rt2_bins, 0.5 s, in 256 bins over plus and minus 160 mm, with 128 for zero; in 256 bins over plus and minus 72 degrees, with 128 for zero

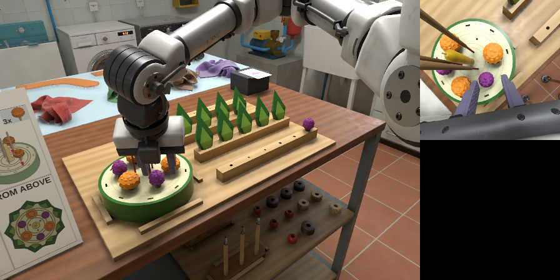R 595 181 949, 31 -19 -93, -55 -84 -1, 40. Base. Camera 153 367 1273, 71 -50 -50, -59 -81 -3

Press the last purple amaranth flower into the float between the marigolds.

0 118 45 154 128 128 85 161 128 128 128
